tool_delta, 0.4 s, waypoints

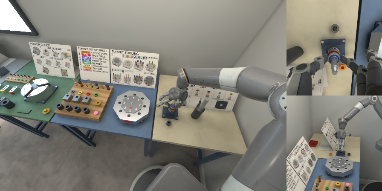R 210 671 437, -3 100 1, -97 -3 26, 36, tips 0 -31 176, 30 101 174, 0 29 178, -30 95 176. Base. Head 46 52. Camera 1637, 0 79 61, 100 0 0

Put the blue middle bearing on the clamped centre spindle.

R515500488500500497510t500495500i500512492m500505500r500517491 B500500500
